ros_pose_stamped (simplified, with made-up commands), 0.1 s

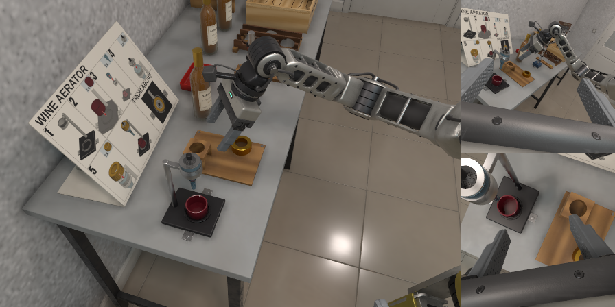R 525 -369 200, 47 11 -87, 36 -93 7, 78. L 370 95 395, 27 -96 -7, -94 -28 19, 110. Base. Camera 452 206 785, 5 -66 -75, -100 -6 -1
right_pose: {position: {x: 0.5248, y: -0.3691, z: 0.1998}, orientation: {x: -0.950, y: -0.187, z: -0.252, w: 0.010}}
right_gripper: {position: 0.0776}
left_pose: {position: {x: 0.3702, y: 0.0951, z: 0.3946}, orientation: {x: 0.622, y: -0.384, z: 0.502, w: 0.462}}
left_gripper: {position: 0.1100}
base: {forward: 0.0000, left: 0.0000, turn_left: 0.000}

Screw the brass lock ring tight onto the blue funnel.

right_pose: {position: {x: 0.5146, y: -0.3981, z: 0.1734}, orientation: {x: -0.952, y: -0.239, z: -0.189, w: 0.004}}
left_pose: {position: {x: 0.3703, y: 0.0951, z: 0.3945}, orientation: {x: 0.622, y: -0.384, z: 0.502, w: 0.461}}
base: {forward: -0.0001, left: 0.0000, turn_left: 0.000}
